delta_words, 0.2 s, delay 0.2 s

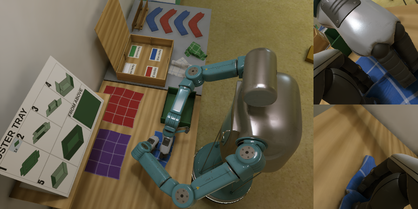R 47 1240 441, -1 100 -1, -42 -1 -91, 19, tips 15 26 125, 21 60 125, 4 60 126. L -20 1239 472, 1 100 2, -42 2 -91, 17, tips 15 -26 125, 21 -57 126, 4 -60 125. Base. Camera 1256, 0 85 52, 100 0 0

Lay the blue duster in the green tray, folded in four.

R down 3 tipaway 0 close 18t501511499i500492500m500490499 L down 3 tipaway 0 close 17t500492499i500509499m500508500 B500500500
